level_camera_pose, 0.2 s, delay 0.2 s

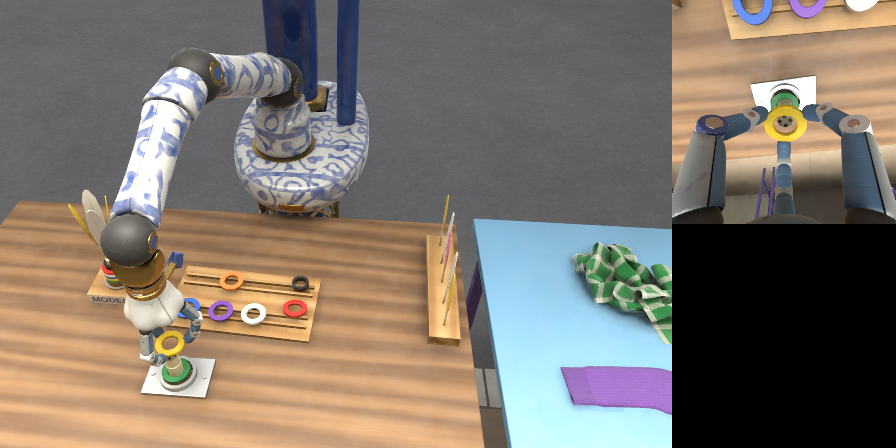R -286 779 522, 0 100 1, 75 1 -67, 45, tips 0 -29 146, 28 16 147, -26 15 147. Base. Camera 885, 0 69 72, 100 -1 0
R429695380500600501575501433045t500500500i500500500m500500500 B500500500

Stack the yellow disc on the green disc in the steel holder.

R428697378500600500575500433031t500503499i494497498m505497499
